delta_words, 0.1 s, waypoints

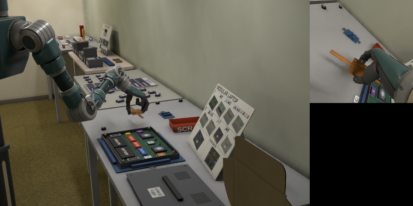R -113 621 2016, -1 100 0, 92 1 38, 51, tips 16 8 125, 24 75 125, 6 74 125, -10 43 56, -22 41 51. Base. Camera 704, -1 28 96, 100 4 0

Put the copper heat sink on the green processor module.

R right 10 near 40 close 14t500524497i499488498m500489497r500499499l501499501 B500500500
